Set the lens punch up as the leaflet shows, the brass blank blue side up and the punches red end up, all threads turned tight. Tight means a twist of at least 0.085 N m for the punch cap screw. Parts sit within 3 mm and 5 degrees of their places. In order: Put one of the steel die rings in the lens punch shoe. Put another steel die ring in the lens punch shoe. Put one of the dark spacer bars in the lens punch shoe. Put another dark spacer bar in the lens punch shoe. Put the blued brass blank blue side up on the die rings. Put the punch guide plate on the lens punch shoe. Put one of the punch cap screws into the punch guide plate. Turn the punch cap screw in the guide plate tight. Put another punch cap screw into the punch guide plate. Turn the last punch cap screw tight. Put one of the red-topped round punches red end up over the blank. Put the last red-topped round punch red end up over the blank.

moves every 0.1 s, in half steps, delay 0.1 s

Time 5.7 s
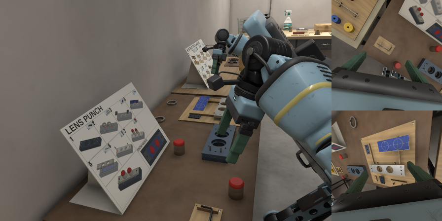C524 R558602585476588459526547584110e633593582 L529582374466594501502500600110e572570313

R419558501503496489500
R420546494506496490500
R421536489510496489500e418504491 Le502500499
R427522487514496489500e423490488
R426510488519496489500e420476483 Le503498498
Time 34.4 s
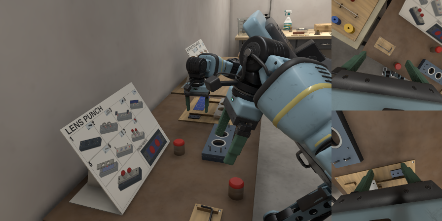C524 R529623521500600501407500537076e583590572 L528582374466594501502500600110e573570313

R496526540500498500500
R495540559
R493546567500498500500
R494540560
R495526543500498500500
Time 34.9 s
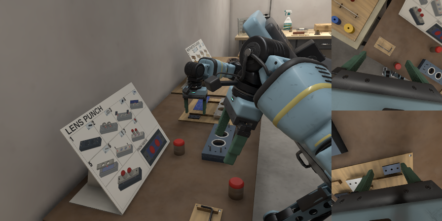C524 R528632534500600500407500536076e589595576 L528582374466594501502500600110e573570313

R499512522
R499504505
hold
R500500500
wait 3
R500502500
R500506500
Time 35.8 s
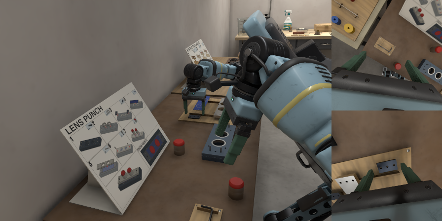C524 R527634538500600500406500535076e592596577 L528582374466594501502500600110e573570313

R499510498
R497510499
R498510501
R500510500
R500510500
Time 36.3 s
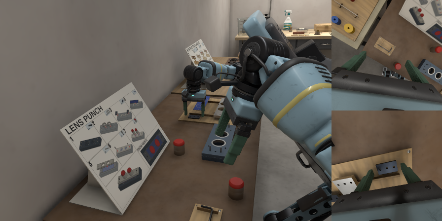C524 R527636538500600500406500535076e592597577 L528582374466594501502500600110e573570313

R500510500
R500508500
hold
hold
hold
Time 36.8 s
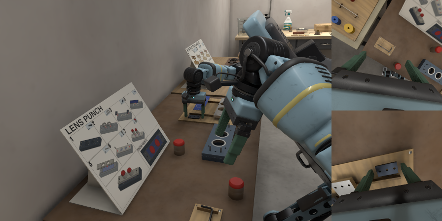C524 R527639538500600500406500535076e592598578 L528582374466594501502500600110e573570313

R500500500500500500460
R500500500500500500460
R500500500500500500460
R500500500500500500460
R500500500500500500490
R500500500500500500490
R500500500500500500490
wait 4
R500478500
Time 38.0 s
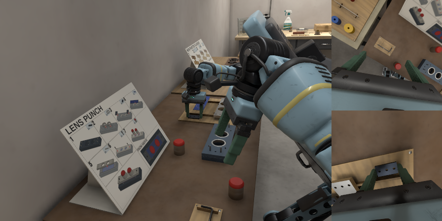C524 R527639538500600500406500535057e592598578 L528582374466594501502500600110e573570313

R498452497
R500430481e484472489
R504424463
R508448432
R512480407
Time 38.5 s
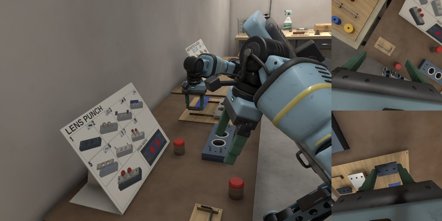C524 R528624532500600500406499535057e589593576 L528582374466594501502500600110e573570313

R513496397
R512498395e446480465
R514498394e447476462
R514498394e442480453
R513498397497502499500e440484447
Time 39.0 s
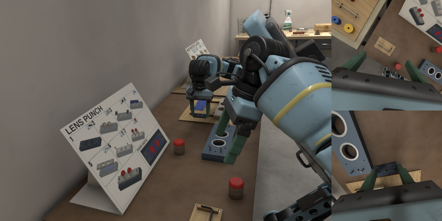C524 R532622504500600501406500535057e575588567 L528582374466594501502500600110e573570313

R512496395e442480442
R512498395e443478436
R513498397500500500500e444476426
R513498397
R513498397
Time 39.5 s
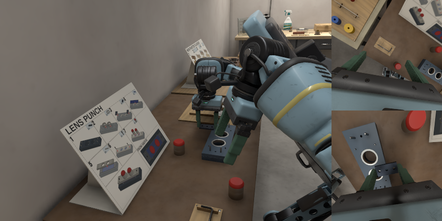C524 R535622475501600501407500536057e558582550 L528582374466594501502500600110e573570313

R513500397
R512504407e465484418
R509516434
R505526465
R501520486
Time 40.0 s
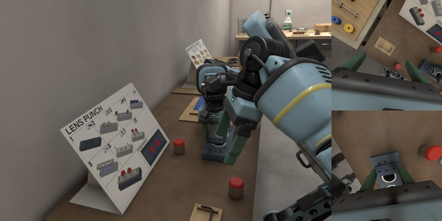C524 R538624452501600501407501536057e548578529 L528582373466594501502500600110e573570313

R501506497
hold
hold
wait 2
R502504499
R502508499
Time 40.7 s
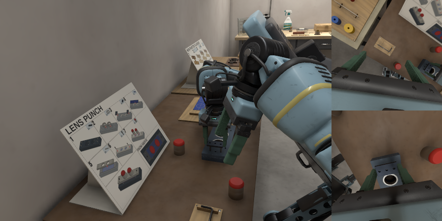C524 R538626451501600500407501536057e547580527 L528582374466594501502500600110e573570313

R502510499
R502510499
R500508500
R500508500
R500510500
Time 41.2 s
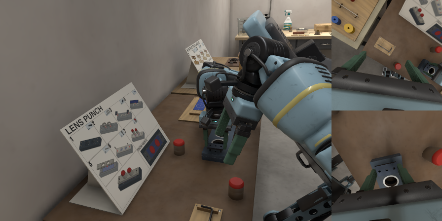C524 R539629451501600500407501536057e546581527 L528582374466594501502500600110e573570313

R500510500
R500510500
R500510500
R501510502
R501508502
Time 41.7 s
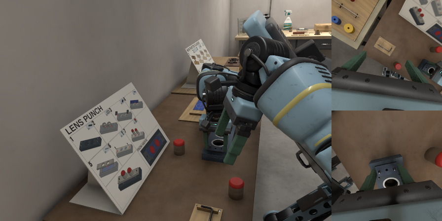C524 R539632451501600500407501536057e546583527 L528582374466594501502500600110e573570313

R500508500
R500508500
hold
R500502500
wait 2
R500502500500500500511
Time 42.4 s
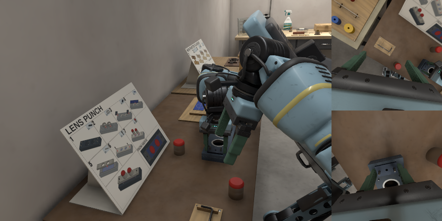C524 R539633451501600501407500536057e546584527 L528582374466594501502500600110e573570313

hold
hold
hold
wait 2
R500478500
R500458500
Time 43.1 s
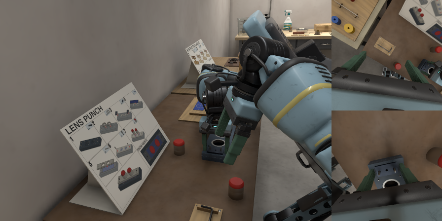C524 R539633451501600501407500536068e546584527 L528582374466594501502500600110e573570313

R502454499e508468498
R499460498e507472496
R499476498
R500492500
hold
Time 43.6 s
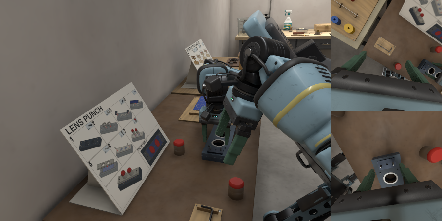C524 R539623451501600500407501536068e547578527 L528582374466594501502500600110e573570313

hold
hold
B497505500
B492512500
B486520500
B482526500
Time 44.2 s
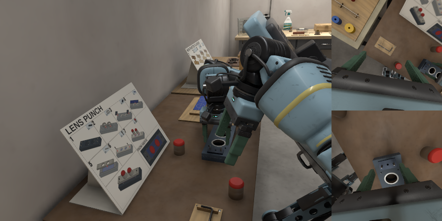C524 R540624449501600500407501536068e549578525 L529582372466594501502500600110e574570311

B480529499
B481529499
B484525500
B488518500
B493510500
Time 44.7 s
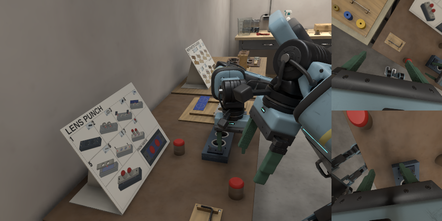C524 R550623433501600501407500536068e558578510 L539582356466594501502500600110e584570296

hold
hold
hold
hold
hold
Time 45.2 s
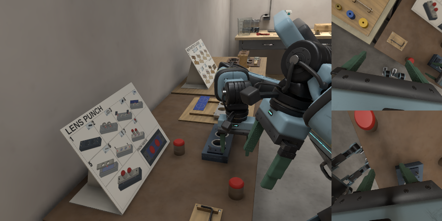C524 R551623431501600501407501536068e560578507 L540582354466594501502500600110e585570294

hold
hold
R505500520500508500488
R511500545500520500500
R515498572500530500500
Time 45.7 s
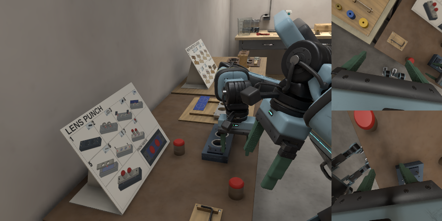C524 R552623433501600501408500538060e561578509 L541582354466594501502500600110e585570294

R520500593500538500500
R524500602500542500500e557504596
R525500604500542500500e568502595
R524498602500542500500
R522498603499544498500
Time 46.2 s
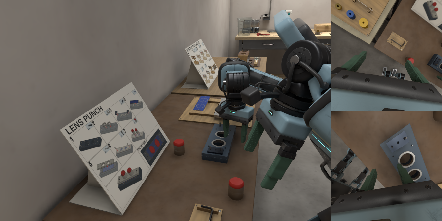C524 R557623457500600500427500568056e574579532 L541582354466594501502500600110e585570294

R523500605502544499500
R523500605502542499500
R524498602500542500500
R525500604500544500500
R528500602502544499500
